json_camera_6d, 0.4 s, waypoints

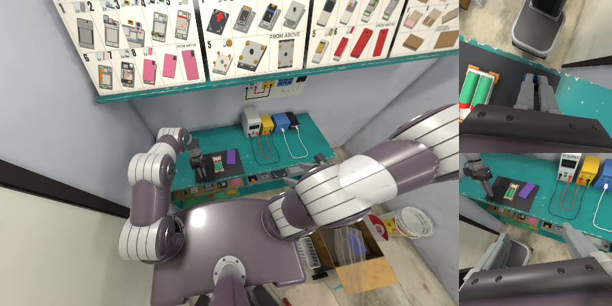R 278 85 656, -43 -7 90, 76 -58 31, 94. L -165 128 945, 15 79 59, -93 32 -19, 13. Base. Camera 931, 0 -52 -85
{"right": {"position": [0.278, 0.085, 0.656], "rotation": [-0.495, -0.815, -0.302, 0.755, -0.575, 0.314], "gripper": 0.094}, "left": {"position": [-0.165, 0.128, 0.945], "rotation": [0.340, 0.523, -0.782, -0.928, 0.320, -0.190], "gripper": 0.013}, "base": [0.000, 0.000, 0.000]}

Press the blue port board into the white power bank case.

{"right": {"position": [0.278, 0.085, 0.656], "rotation": [-0.495, -0.815, -0.301, 0.755, -0.575, 0.314], "gripper": 0.094}, "left": {"position": [-0.148, 0.097, 0.957], "rotation": [0.848, 0.094, -0.521, -0.383, 0.789, -0.480], "gripper": 0.000}, "base": [0.000, 0.000, 0.000]}
